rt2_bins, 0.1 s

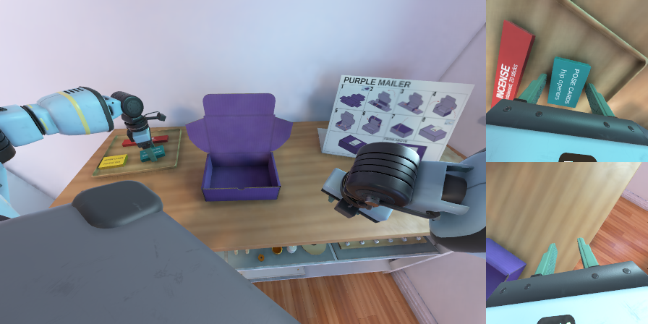R 508 -44 107, 40 -6 -91, -15 -99 0, 40. L 392 636 20, -1 0 -100, -49 -87 0, 76. Base. Head 34 46. Camera 193 46 474, 57 39 -72, 56 -83 0

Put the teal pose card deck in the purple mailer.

0 128 128 128 128 128 128 161 128 128 128 128 128 128 88 128 128 128 128 128
